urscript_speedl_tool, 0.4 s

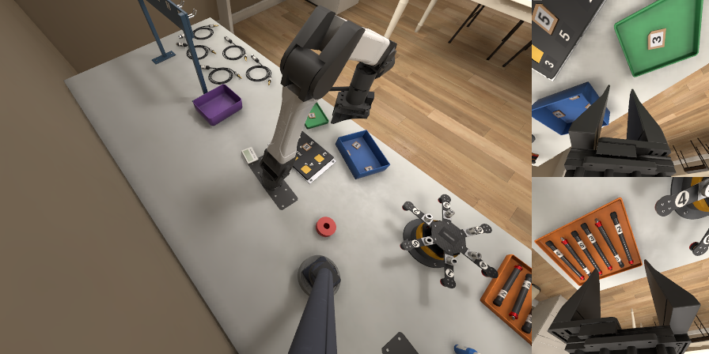R 628 506 -5, 3 100 4, -51 -2 86, 75. L 236 565 525, 5 100 -1, 27 0 96, 34. Camera 625, 0 89 46, 100 0 0

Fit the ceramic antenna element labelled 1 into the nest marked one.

speedl(in_tool([0.000, 0.000, 0.000, 0.00, 0.00, 0.00]), a=5) # right
rq_move(0) # right
speedl(in_tool([-0.119, -0.076, -0.006, 0.07, -0.08, 0.67]), a=5) # left
rq_move(140) # left
